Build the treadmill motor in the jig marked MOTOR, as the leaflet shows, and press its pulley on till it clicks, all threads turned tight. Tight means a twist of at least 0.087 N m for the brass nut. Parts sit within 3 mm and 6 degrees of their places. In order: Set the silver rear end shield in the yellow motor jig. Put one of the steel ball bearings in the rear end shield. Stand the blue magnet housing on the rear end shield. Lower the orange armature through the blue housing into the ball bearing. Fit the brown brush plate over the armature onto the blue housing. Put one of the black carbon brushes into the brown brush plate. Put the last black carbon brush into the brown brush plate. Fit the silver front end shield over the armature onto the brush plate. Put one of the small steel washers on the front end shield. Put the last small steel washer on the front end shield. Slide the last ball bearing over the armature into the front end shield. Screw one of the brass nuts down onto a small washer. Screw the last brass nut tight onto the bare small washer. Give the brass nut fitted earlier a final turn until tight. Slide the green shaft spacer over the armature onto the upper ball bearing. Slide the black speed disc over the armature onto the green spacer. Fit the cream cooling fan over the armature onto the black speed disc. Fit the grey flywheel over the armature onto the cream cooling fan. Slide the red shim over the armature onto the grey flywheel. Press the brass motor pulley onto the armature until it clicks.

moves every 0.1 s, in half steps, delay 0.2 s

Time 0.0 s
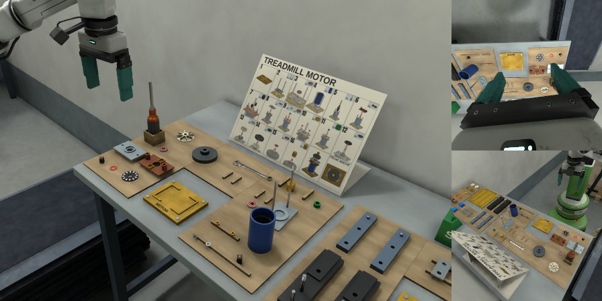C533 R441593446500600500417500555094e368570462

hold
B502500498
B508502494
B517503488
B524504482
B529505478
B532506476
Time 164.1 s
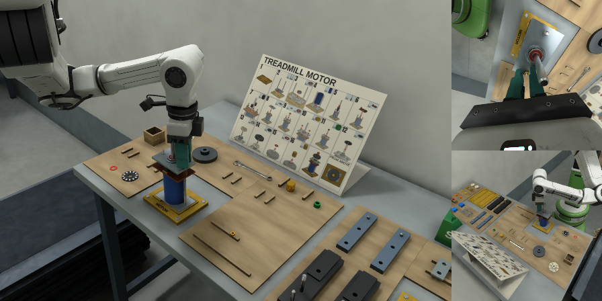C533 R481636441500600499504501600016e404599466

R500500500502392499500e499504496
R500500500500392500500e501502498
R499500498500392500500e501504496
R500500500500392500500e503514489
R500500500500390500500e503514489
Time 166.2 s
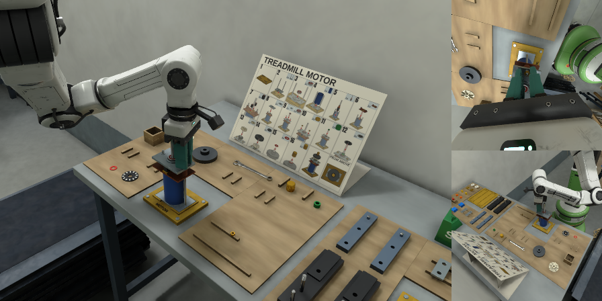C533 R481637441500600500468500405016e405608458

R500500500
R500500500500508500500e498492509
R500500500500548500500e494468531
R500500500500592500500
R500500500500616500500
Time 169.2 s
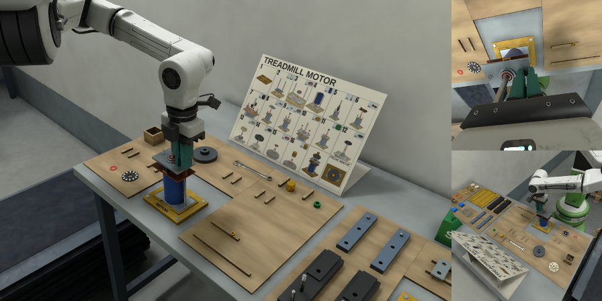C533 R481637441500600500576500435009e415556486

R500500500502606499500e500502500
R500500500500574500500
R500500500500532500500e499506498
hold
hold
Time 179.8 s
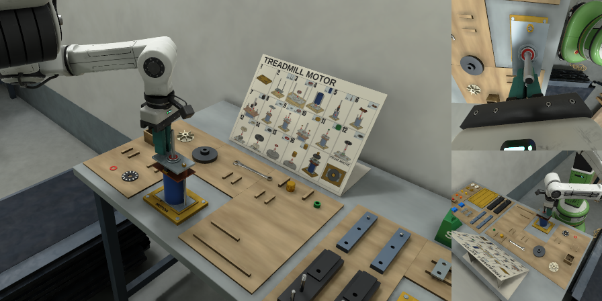C533 R466636454500600500446500416009e385585467

R500502500500620500500e509438531
R500502500500620500500
R500502500500620500500
R500502500500618500500e515446523
R500502500500618500500
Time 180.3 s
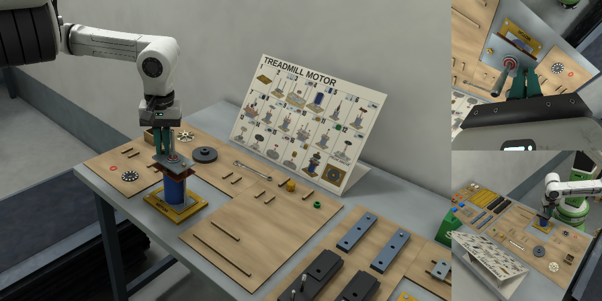C533 R466636454500600500400500508009e387570474

R500502500500620500500
R500502500502618499500e509478508
R500502500502614499500
R498502501500614500500e500498500
R498502501500614500500e499502498
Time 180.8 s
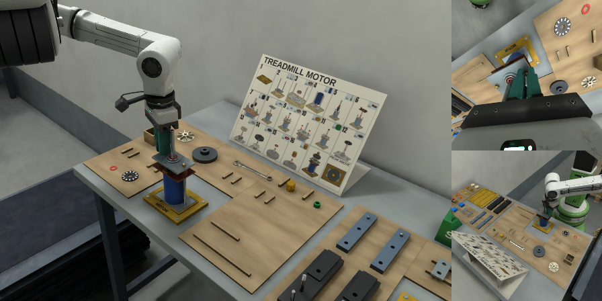C533 R467636454500600500450500587009e390558479

R498502501500614500500e497508497
R498502501501614502500e500504500
R498502501501612502500e502506499
R498502501500612500500e502494501
R498502501500614500500e500498500
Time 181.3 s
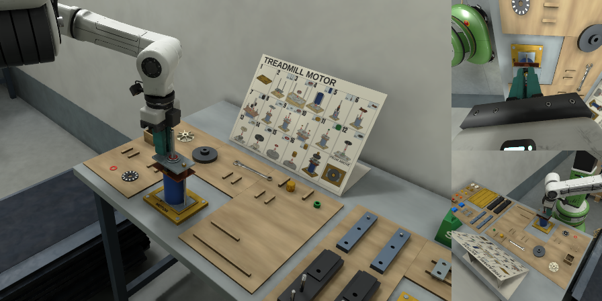C533 R467636454500600500558500581009e390558479

R499502502500614500500e499504498
R499502502500614500500e501506498
R501502502502614499500e498506499
R501502502502614499500e500502500
R501502502500612500500e498500501
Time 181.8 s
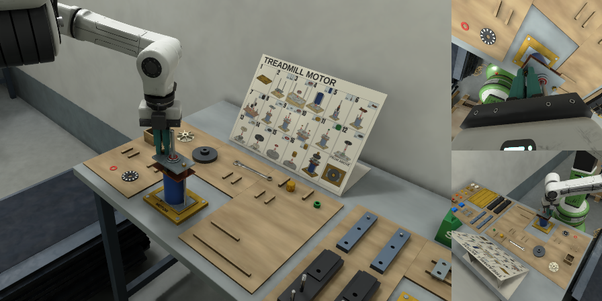C533 R466637454500600500600500492009e390558479

R501502502500612500500e500500500
R501502502502614499500e502496501
R501502502502614499500e502496501
R501502502500614500500e500500500
R500502500500592500500
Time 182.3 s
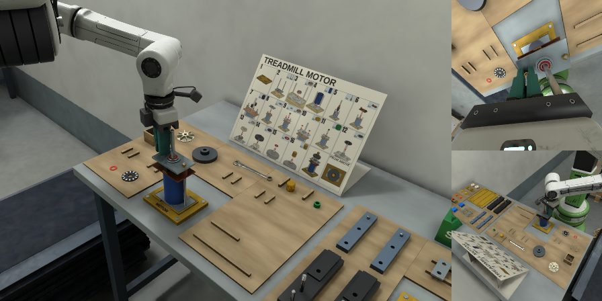C533 R466637454500600500544500410009e391557480

R500502500500550500500
hold
hold
R500502500500498500510
R500502500500498500507
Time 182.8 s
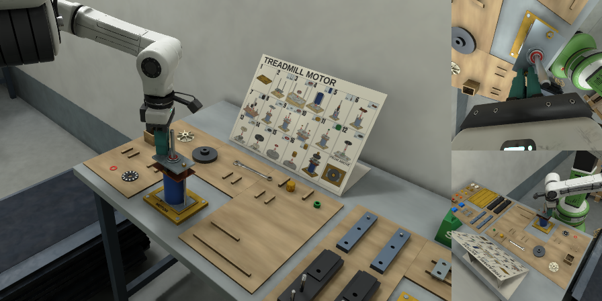C533 R466637454500600500492500400009e391555480

hold
hold
hold
R500498500500470500500
R500494500500422500500
R500494500500390500500
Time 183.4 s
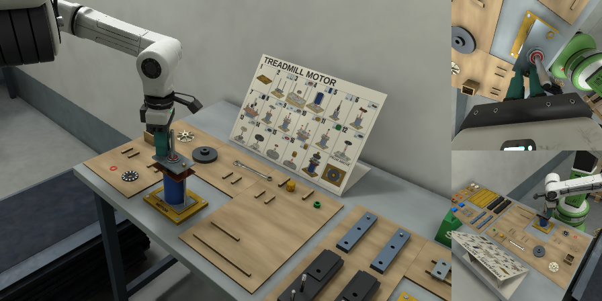C533 R466637454500600500493500400016e391556480

R502496499502380499500
R502500499500380500500
R500500500500380500500
R500500500500380500500e488564472
R500500500502380499500
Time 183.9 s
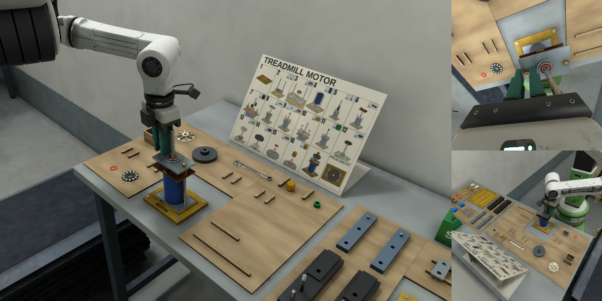C533 R466636454500600500574500432016e388566476

R500500500500380500500
R500500500500380500500
R499500498500382500500
R499500498500382500500
R500498500501380502500
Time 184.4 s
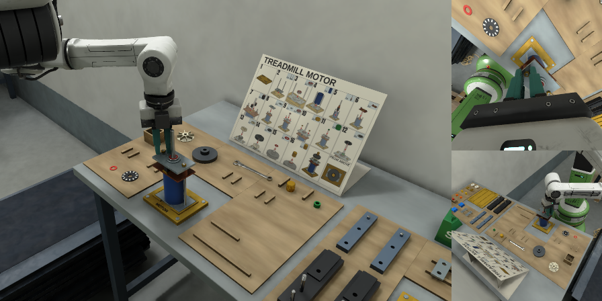C533 R466636455500600500594500535016e385582468

R500500500501380502500
R500500500500380500500
R500500500500380500500
R500500500500384500500e515546464
R500500500500388500500e508520485
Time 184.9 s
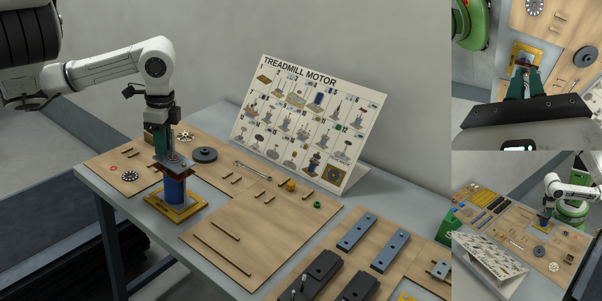C533 R466636454500600500513500599016e386599458

R500500500500390500500e502500499
R500500500500392500500e501496502
R500500500500392500500e501502498
R500500500500390500500e503506495
R499498498500390500500e507514488
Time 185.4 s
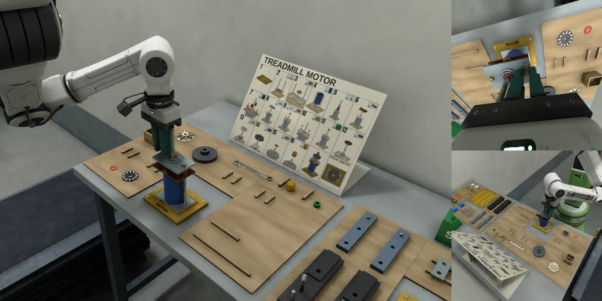C533 R466636455500600500422500563016e388605453

R500498500500388500500e507514490
R500500500500382500500e503506495
R500500500500380500500e500500500
R500500500500380500500e500500500
R500500500500380500500e500500500
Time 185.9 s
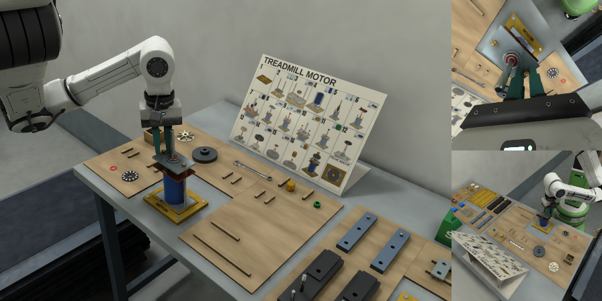C533 R466636455500600500406500466016e389607451

R500498500500388500500e500500500
R500498500500428500500e498500501
hold
hold
hold
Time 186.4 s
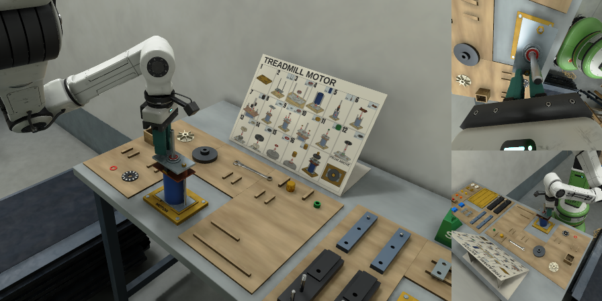C533 R466636455500600500474500404016e389607451

R499500498e495494506
R499500498500500500484e493488510
Re494490508
hold
hold
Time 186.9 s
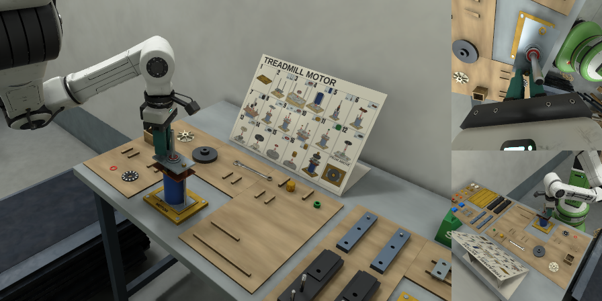C533 R466636454500600500475500403016e389606452

hold
hold
hold
hold
R500500500500508500500
R500500500500546500500
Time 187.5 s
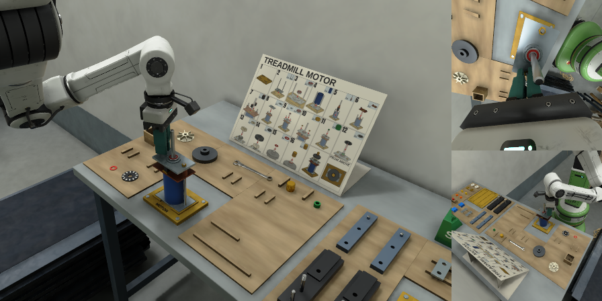C533 R466636454500600500475500403009e388605453

R500500500500590500500e485450540
R499500498500612500500
R499500498500616500500e489434547
R499500498500616500500
R499500498500616500500
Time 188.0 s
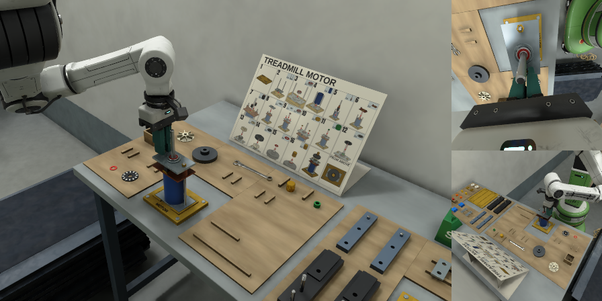C533 R466636454500600500429500430009e386597459

R499500498500616500500e501436537
R499500498500616500500
R499500498501616502500
R499500498501616502500
R499500498501618502500e511440530
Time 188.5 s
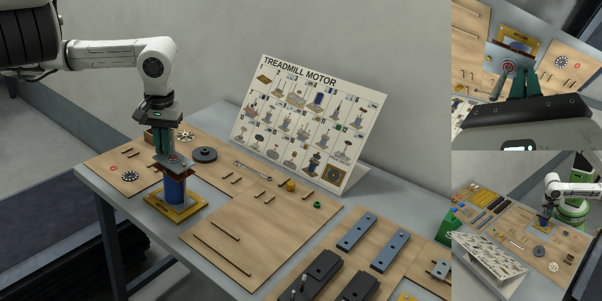C533 R466636454500600500404500527009e385580469

R499500498500616500500
R499500498500616500500
R499500498501616502500
R499500498501616502500e517446522
R499500498500616500500
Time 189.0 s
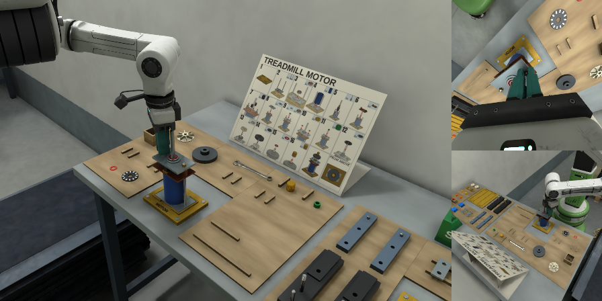C533 R467636454501600500476500597009e387566476

R500500500500614500500e506480507
R498500501501612502500e499508498
R498500501500612500500e499508496
R500500500500612500500e502496501
R500500500500610500500e504498501
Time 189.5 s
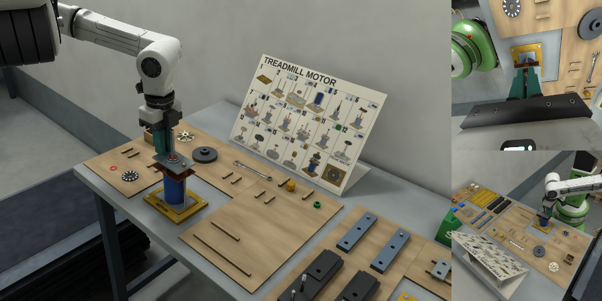C533 R466636454500600500572500569009e390558479

R500500500500610500500e498506499
R500500500500610500500e500502500
R500500500500612500500e500500500
R500500500500612500500e500500500
R500500500500610500500e502496501
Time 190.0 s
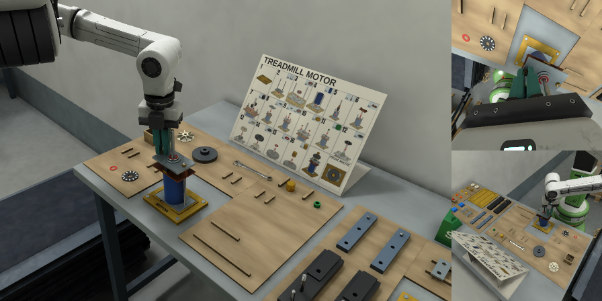C533 R466636454500600500597500476009e390558479

R500500500500610500500e502496501
R500500500500610500500e502496501
R500500500500590500510
R500500500500550500507
hold
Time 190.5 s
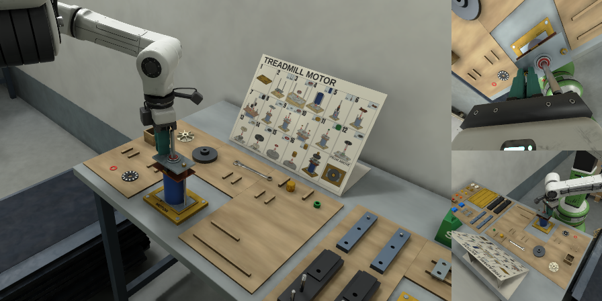C533 R466636454500600500532500405009e390557480

hold
hold
hold
R500500500500478500500
R500498500500432500500e486532489
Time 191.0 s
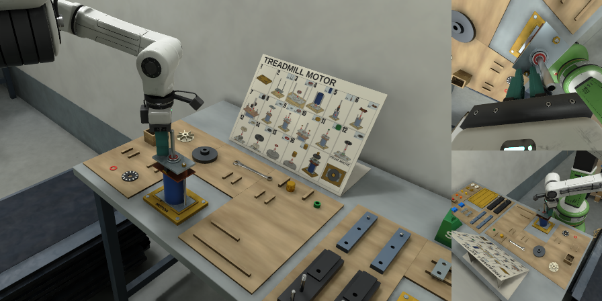C533 R466636454500600500510500401016e391555480

R500496500500396500500
R499498498500382500500
R500500500502380499500
R500500500502380499500
R502498499500380500500
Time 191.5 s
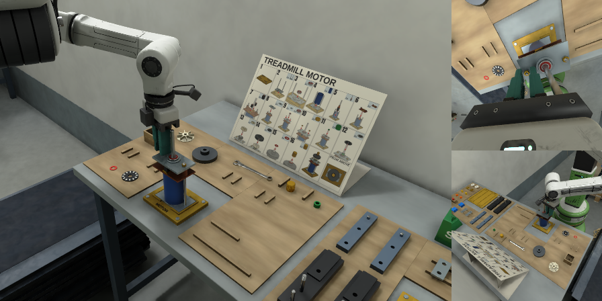C533 R466636454500600499568500426016e388564477

R500500500500380500500
R500500500500380500500e493564469
R499500498500380500500
R499500498500380500500
R500500500500380500500
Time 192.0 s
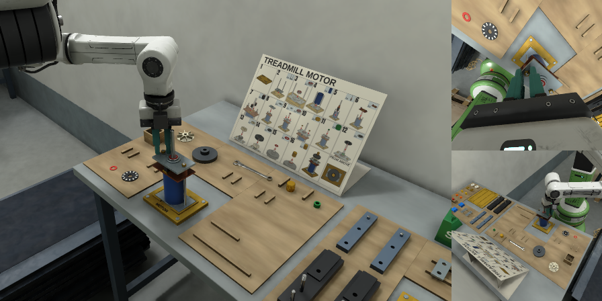C533 R466636454500600500599500516016e385579470

R500500500500380500500
R500500500501380502500
R500500500501384502500
R500500500500388500500
R500498500500390500500e513544465
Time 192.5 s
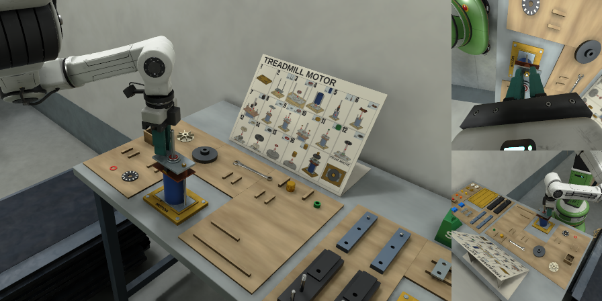C533 R466636454500600500521500598016e386596460

R500498500500390500500e508520485
R500500500500392500500e505508494
R499500498500392500500e500500500
R500500500500392500500e501498502
R500500500500390500500e500498500
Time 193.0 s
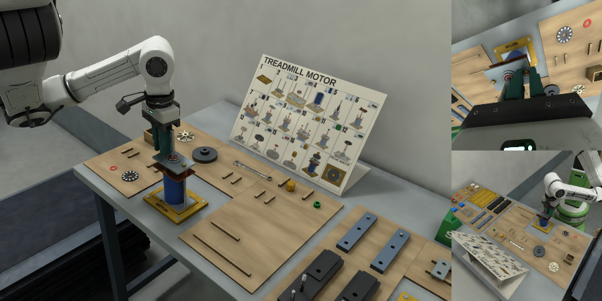C533 R466636454500600500428500570016e388605453

R502500499500390500500e502500499
R500500500500388500500e505512490
R500500500500384500500e506516486
R499498498500382500500e504510493
R499498498500382500500e499502498
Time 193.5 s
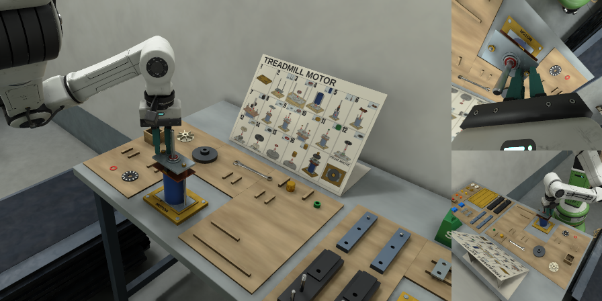C533 R466636454500600500403500477016e389606452

R500500500500380500500e498500501
R500500500500380500500e498498501
R500500500500410500500e498500501
R500498500500458500500
hold
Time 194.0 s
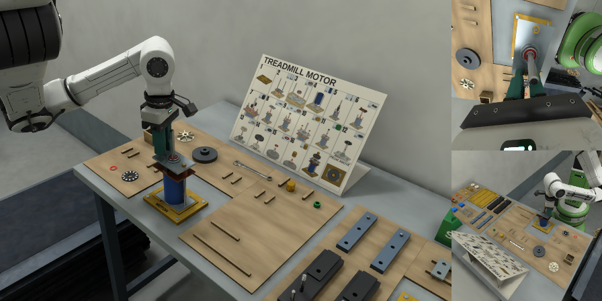C533 R466636454500600500474500403016e389607451

hold
R500500500502500499500
R500502500e495492506
R500502500500500500484e493486510
R500502500e496490507
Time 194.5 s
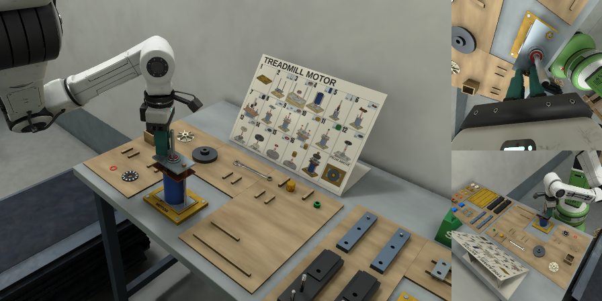C533 R466636454500600500493500400016e389607451

Re499496502
hold
hold
hold
R500500500500508500500
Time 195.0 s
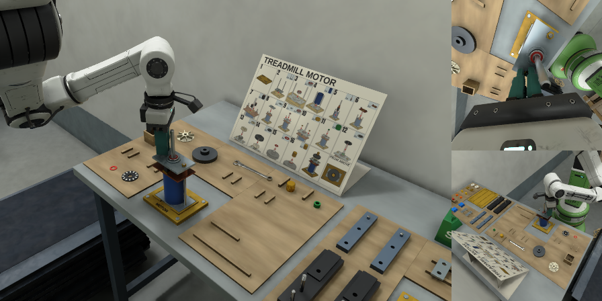C533 R466637454500600500493500400009e388605453

R500500500500546500500
R500500500500588500500
R500500500500610500500e483436549
R500500500500616500500
R500500500500616500500
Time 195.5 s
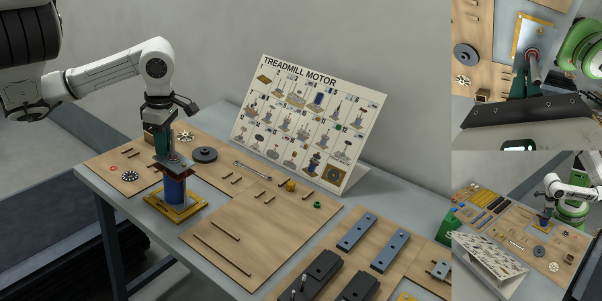C533 R466637454500600500462500408009e387601456

R500500500500616500500e498436542
R500500500502616499500
R500500500502616499500
R500500500501614502500e508440533
R500500500501614502500
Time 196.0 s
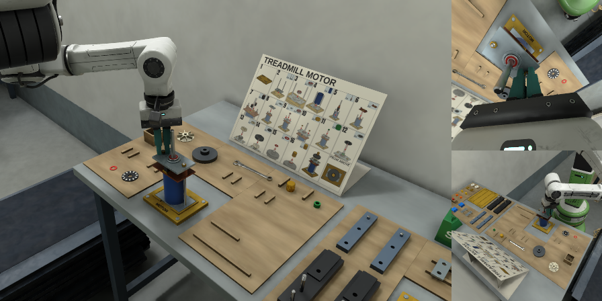C533 R466637454500600499403500478009e385584468

R500500500500616500500
R500500500500616500500e512444526
R500500500500616500500
R500500500500616500500
R500500500502616499500e518446520
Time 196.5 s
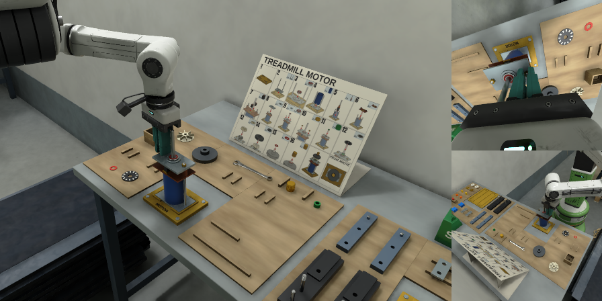C533 R466637454500600500440500580009e387569475

R500500500502614499500e517454516
R500500500500612500500e508482506
R500500500500612500500e498504499
R500500500500610500500e499506498
R500500500500610500500e502502499
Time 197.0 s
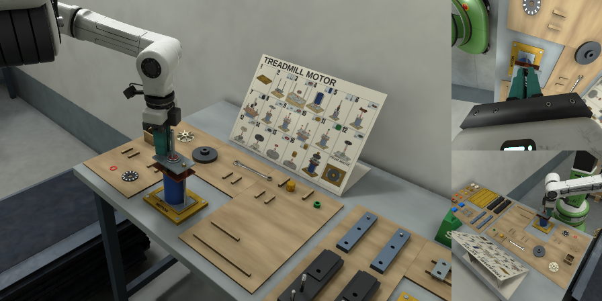C533 R466637454500600500539500592009e390557479

R500500500500610500500e500500500
R500500500500610500500e499506498
R500500500500610500500e500500500
R500500500500610500500e501496502
R500500500500610500500e502496501
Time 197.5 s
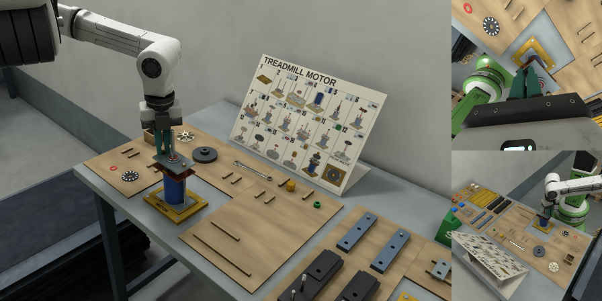C533 R466637454500600500599500516009e390558479

R500500500500610500500e498506499
R500500500500610500500e500500500
R500500500500610500500e503492503
R500500500500610500500e503490503
R500500500500610500500e500500500
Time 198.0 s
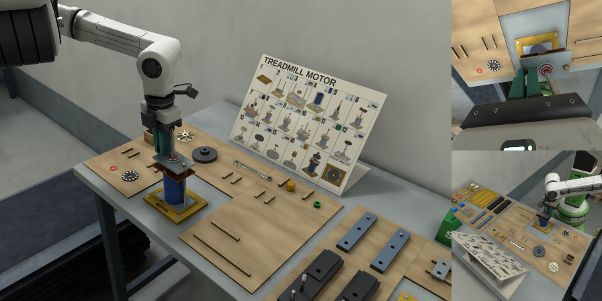C533 R466637454500600500567500426009e390558479

R500500500500594500510
R500500500500554500507
hold
hold
hold
